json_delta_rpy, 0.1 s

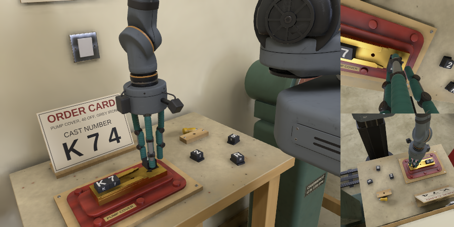R 461 220 942, 0 0 -100, 86 -50 0, 33. Base. Camera -86 520 1318, 77 -51 -38, -58 -82 -6

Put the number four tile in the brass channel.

{"arm": {"position": {"x": 0.3, "y": 3.8, "z": -3.2}, "grip": 0.19}}
